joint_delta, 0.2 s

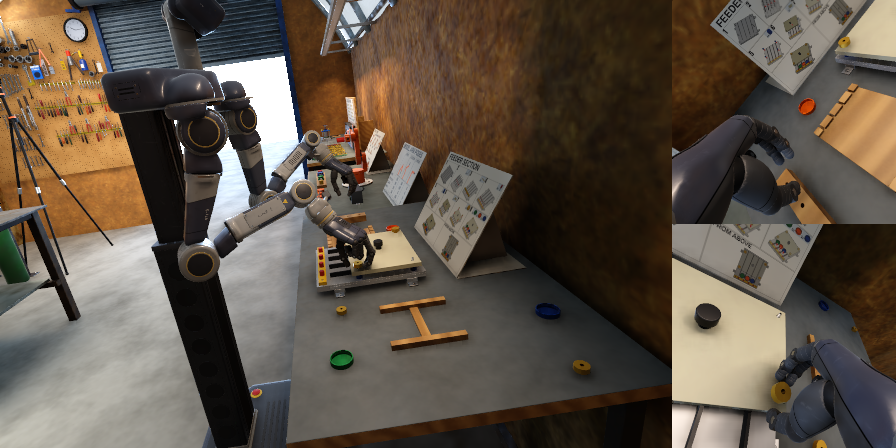R joints -21 -11 0 116 -25 -75 42, 390 -158 76, 2 0 -100, 94 -34 2, 35, tips 14 22 124, 24 72 125, 6 72 125, -10 41 63, -22 39 58. L joints 52 13 -12 109 34 -98 -47, 404 349 143, 0 0 -100, -94 34 0, 27, tips 15 -26 124, 24 -68 126, 6 -68 125, -10 -41 66, -21 -39 59. Torso joints 716. Base. Camera 344 -1096 519, 1 94 -33, 99 -5 -14

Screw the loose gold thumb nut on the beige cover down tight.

R488484512518509494494501t500500500i500500500m500500500r500500502l501500501 L500499500500500500499499t500500500i500500500m500500500r500500499l500500500 B500500500
